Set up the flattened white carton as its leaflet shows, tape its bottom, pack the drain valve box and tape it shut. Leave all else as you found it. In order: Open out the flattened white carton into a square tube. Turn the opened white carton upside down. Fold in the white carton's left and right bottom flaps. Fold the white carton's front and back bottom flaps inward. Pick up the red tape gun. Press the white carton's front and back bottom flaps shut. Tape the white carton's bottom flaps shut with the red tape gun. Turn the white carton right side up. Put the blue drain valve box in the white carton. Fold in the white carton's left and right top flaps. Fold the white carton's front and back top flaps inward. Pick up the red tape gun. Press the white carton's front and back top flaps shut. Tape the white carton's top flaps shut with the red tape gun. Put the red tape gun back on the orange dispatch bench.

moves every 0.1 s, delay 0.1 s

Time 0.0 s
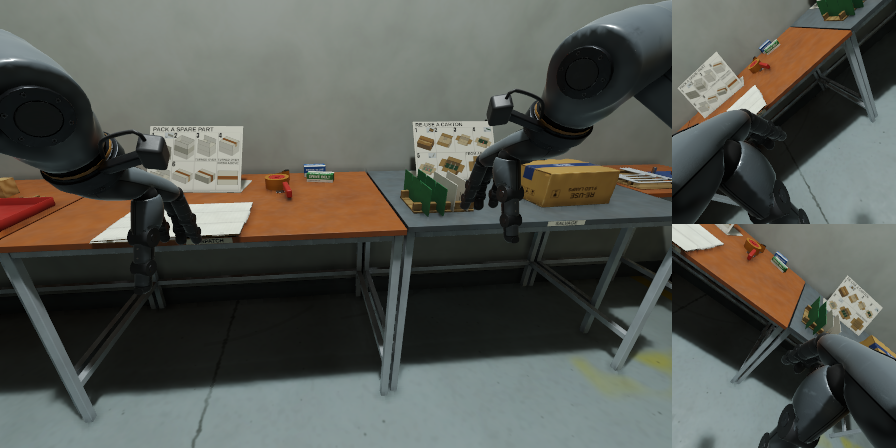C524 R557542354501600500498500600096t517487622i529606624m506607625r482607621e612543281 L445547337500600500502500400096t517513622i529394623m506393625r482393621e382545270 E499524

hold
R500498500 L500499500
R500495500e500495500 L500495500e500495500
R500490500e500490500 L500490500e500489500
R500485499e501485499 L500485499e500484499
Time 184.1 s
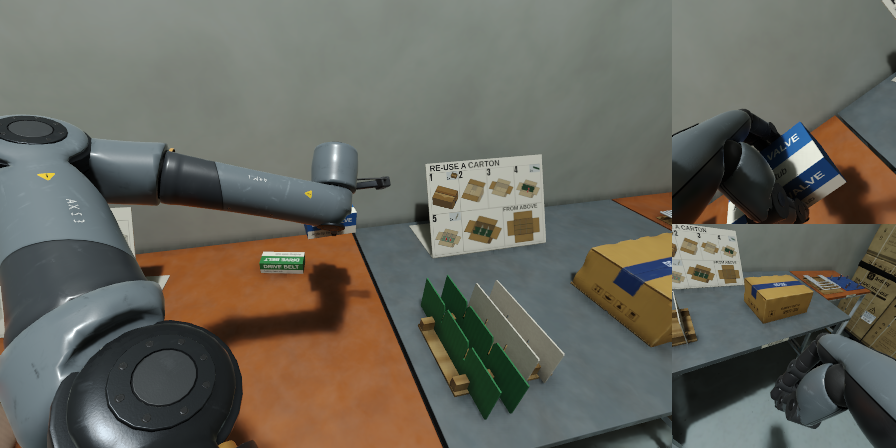C533 R652590247466592518563508577000t515545621i524550624m506549624r487552621e600552147 L497589397497599514524514404052t517492624i526423625m506423625r485423621e423531326 E546534

L517486480
L506495493
L501499499500500500500
hold
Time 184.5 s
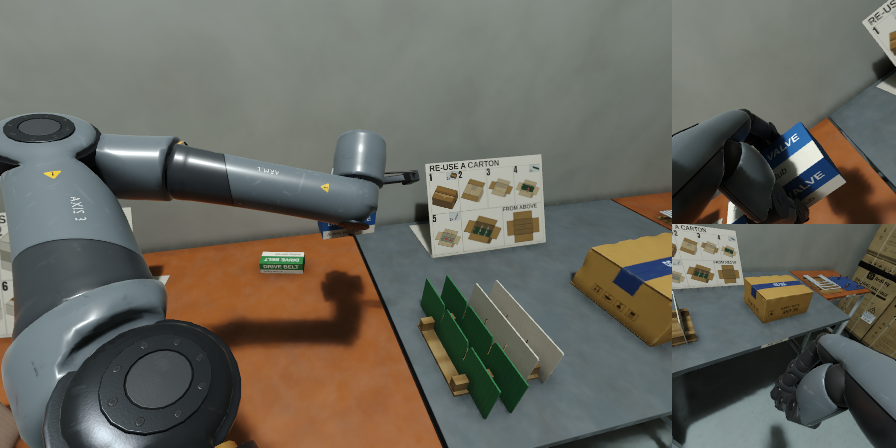C533 R652590247466592518563508577000t515545621i524550624m506549624r487552621e600552147 L504583388497599514524514404052t517492624i526423625m506423625r485423621e425531328 E546534

hold
hold
hold
hold
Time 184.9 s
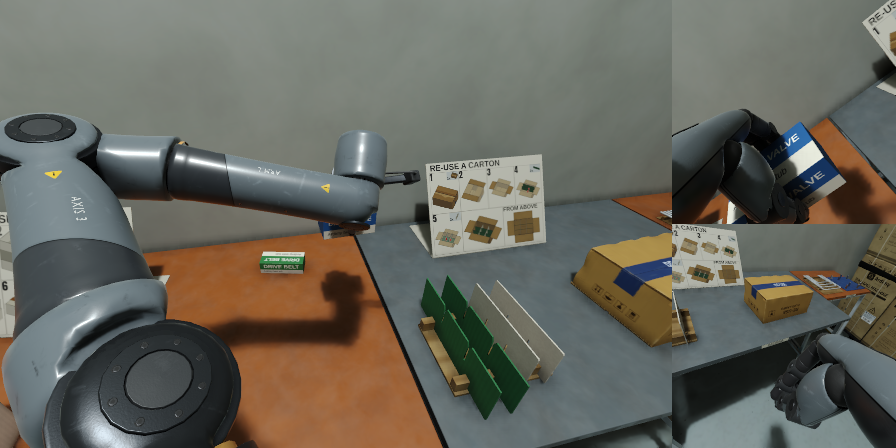C533 R652590247466592518563508577000t515545621i524550624m506549624r487552621e600552147 L504583388497599514524514404052t517492624i526423625m506423625r485423621e425531328 E546534

L500500499
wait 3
B499500499
B494500497
B488500493
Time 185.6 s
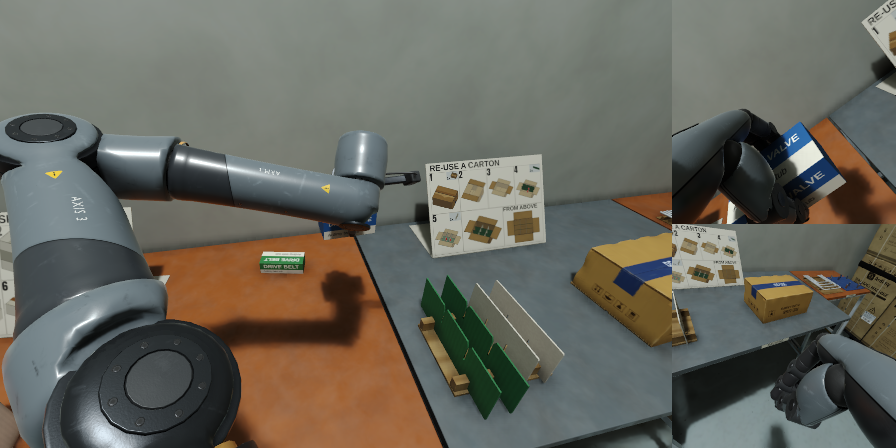C533 R652590247466592518563508577000t515545621i524550624m506549624r487552621e600552147 L504583387497599514524514404052t517492624i526423625m506423625r485423621e425531328 E546534

B482500489
B476500485
B469501482
Lm500507499 B464501479
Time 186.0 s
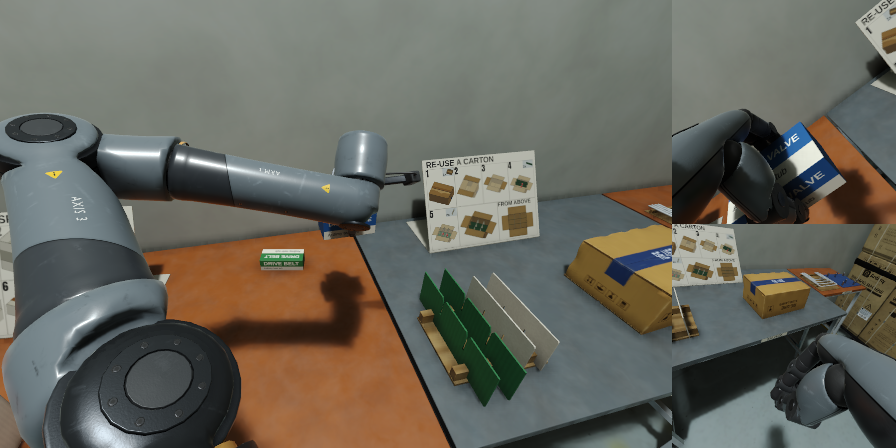C533 R652590246466592518563509577000t515545621i524550624m506549624r487552621e600552146 L504584387497599514524514404052t517492624i526423625m506423625r485423621e425531328 E546534

R499499498 B459501478
L499498499 B454501477
B449501473
B445502469
